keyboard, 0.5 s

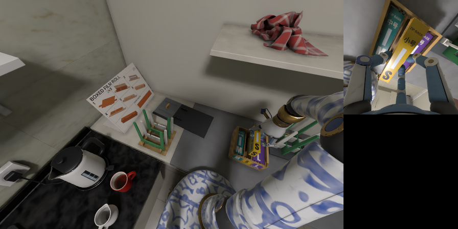R 449 554 281, -1 100 0, 90 1 -43, 29, tips 0 -29 146, 15 12 144, -15 12 144. Base. Camera 1525, 0 78 62, 100 0 0

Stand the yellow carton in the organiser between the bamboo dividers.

> d1 f20 w1 i2 q1 j1 x15 middle -1 -1 0
